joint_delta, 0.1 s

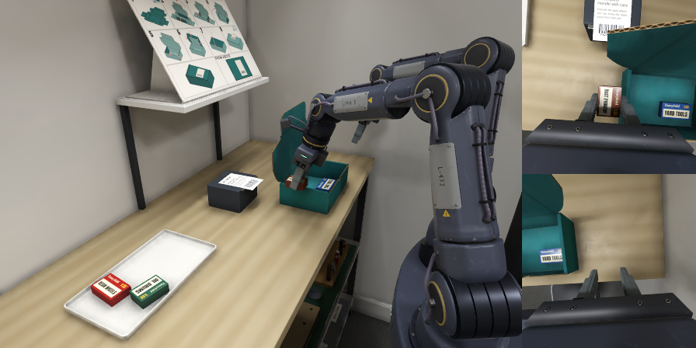R joints -10 3 -44 92 -3 63 -35, 396 -464 129, 28 5 -96, 0 -100 -5, 41. L joints -66 43 -34 81 -5 59 39, 474 -83 109, 32 0 -95, 0 -100 0, 39. Torso joints 373. Base. Camera 178 729 528, 41 -81 -42, -90 -45 -1

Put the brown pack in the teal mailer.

L503578523386521548530498
